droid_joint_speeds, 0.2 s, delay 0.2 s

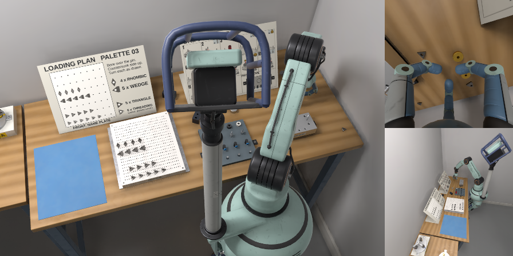R joints 42 36 97 8 42 10, 375 -354 48, 0 1 -100, 54 -84 -1, 30, tips 0 -23 133, 19 11 132, -20 12 133. Torso joints 283. Base. Camera -523 415 1409, 53 -17 -83, -31 -95 -1

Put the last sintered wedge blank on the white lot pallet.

[0.15, 0.48, -0.72, -0.01, 0.24, 0.23, 0.79, 0.000, 0.000, 0.000, 0.000, 0.000, 0.000, 0.000, 0.000, 0.000, 0.000, 0.000, 0.000, 0.00]
